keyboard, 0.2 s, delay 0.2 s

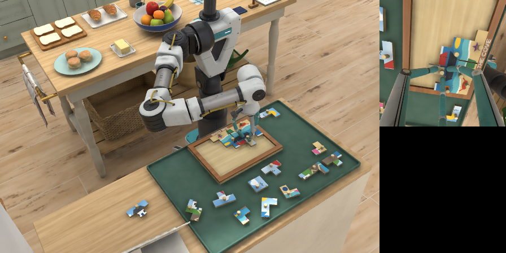R 151 1152 1138, 0 100 0, -22 0 98, 26, tips 0 -20 200, 17 10 200, -17 10 200. Base. Camera 1193, -5 69 72, 100 7 0

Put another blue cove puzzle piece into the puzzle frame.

> d2 r14 s19 q7
